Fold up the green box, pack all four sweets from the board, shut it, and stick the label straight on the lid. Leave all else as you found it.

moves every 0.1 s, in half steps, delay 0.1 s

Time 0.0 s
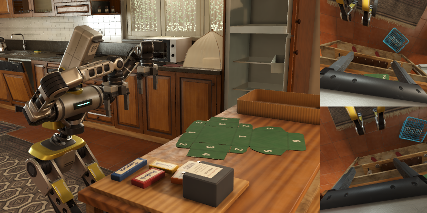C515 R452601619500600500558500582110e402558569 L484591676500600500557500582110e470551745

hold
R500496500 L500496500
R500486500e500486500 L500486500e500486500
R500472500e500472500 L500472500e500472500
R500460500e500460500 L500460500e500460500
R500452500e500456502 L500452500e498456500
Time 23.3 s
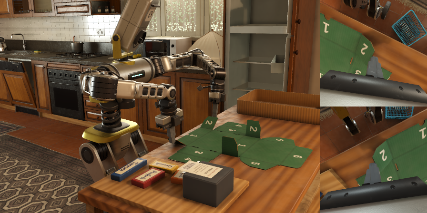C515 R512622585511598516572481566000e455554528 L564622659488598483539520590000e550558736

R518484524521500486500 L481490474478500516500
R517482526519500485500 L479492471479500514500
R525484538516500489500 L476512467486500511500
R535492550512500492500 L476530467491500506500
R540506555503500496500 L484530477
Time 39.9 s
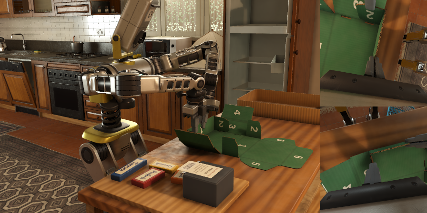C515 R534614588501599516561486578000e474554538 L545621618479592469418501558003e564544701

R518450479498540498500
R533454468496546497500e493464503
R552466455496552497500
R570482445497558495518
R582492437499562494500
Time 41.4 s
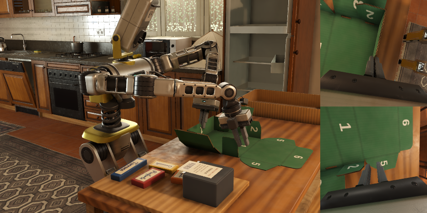C515 R578619555532595498581471448018e489559552 L545621618479593469418501558003e564544701

R488522510
R481500513502500502500
R476482518
R468468526503500505500e479464482
R459460533503500505500
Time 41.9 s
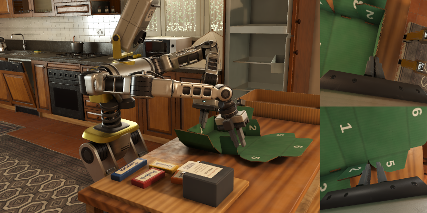C515 R574619558533594498578471444017e486558549 L545621618479593469418501558003e564544701

R447464541503498505500
R440474547
R437490551
R437504551
R438516547
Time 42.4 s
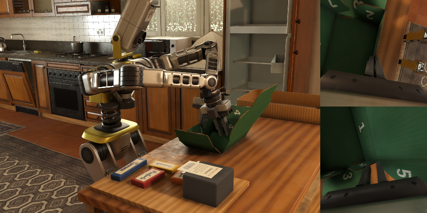C515 R560611568532595499578473444017e478548542 L545621618478593469418501558003e564544701

R441522541503500505500
R455518532506500511500
R469512520511498516500
R478510516516498522500
R484510511518500524540
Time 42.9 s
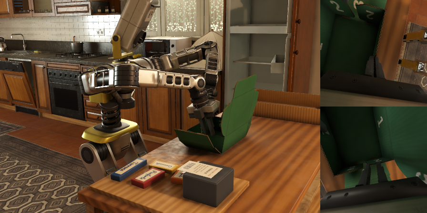C515 R548615577525597504580482443018e473547539 L545621618479592469418501558003e564544701

R488508510516500523540
R488512508514500521535
R484532507513500519500
R482542507511500516500
R488540500506500513500
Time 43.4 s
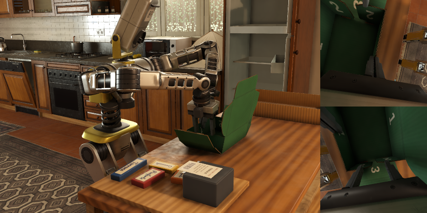C515 R543614582510598517581502442062e475550539 L545621618479592468418501558003e564544701

hold
hold
hold
L498510498
L496502497504502503525
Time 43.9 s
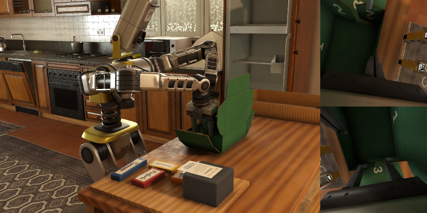C515 R542615582508598518582504443062e475551539 L545621618479592468418501558003e564544701

R502532488 L496500497
hold
hold
L504498499500500500500
L509476506
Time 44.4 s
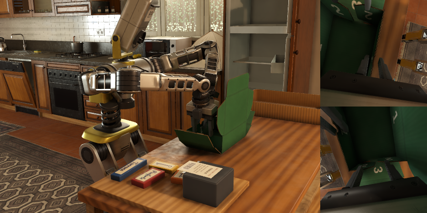C515 R542615582507598519582505443062e475551539 L544621618478593469419500558028e564544701

L517450516
L531430529498506500500
L545422540495516497500
L566432550487534491500e478508571
L581448557482550488500e479520567
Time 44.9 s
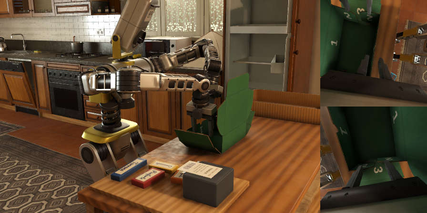C515 R542615582507598519582505443062e475551539 L553603627478592467427507568028e560543716

L590462561478556486500e480528559
L594470563477558483500e482528548
L595482566477560481500
L597492566475560481500
L599502568475558481500
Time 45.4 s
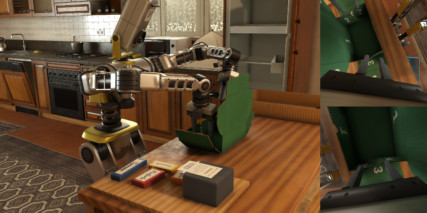C515 R542615582507598519582505443062e475551539 L574595643473588461468530590028e556549727

L597512568476556479497
L588524562476552479500
L575538554479546482500
L557566540488528489500e509514487
L539590528e509514487
